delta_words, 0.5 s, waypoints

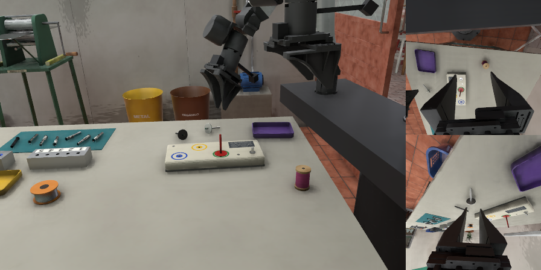R 39 316 933, -43 81 -40, 64 -4 -77, 28. L 223 179 666, 3 100 -3, 17 -3 -98, 75. Camera 388, -2 40 92, 100 5 0

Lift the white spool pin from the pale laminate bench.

R left 28 down 59 near 11 ccw 4 tipleft 4 L right 0
